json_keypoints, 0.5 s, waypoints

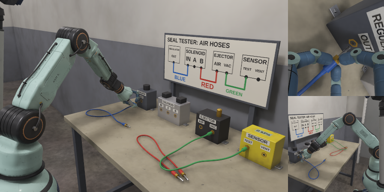R 618 228 892, 69 -2 -72, 35 -87 35, 13, tips 0 -15 132, 13 7 131, -12 7 132. Base. Camera -160 -843 1388, 59 75 -32, 79 -62 0
{"arm": {"points": [535.4, 230.1, 978.8, 612.5, 242.2, 886.1, 624.0, 213.6, 897.8], "thumb": [0.0, -15.0, 132.0], "index": [13.0, 6.6, 131.1], "middle": [-12.0, 6.9, 131.9]}, "base": [0.0, 0.0, 0.000]}

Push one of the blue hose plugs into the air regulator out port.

{"arm": {"points": [546.7, 229.7, 977.3, 626.2, 236.3, 887.1, 633.2, 218.9, 894.2], "thumb": [0.0, -10.4, 129.7], "index": [11.5, 5.2, 130.2], "middle": [-6.9, 0.9, 127.7]}}
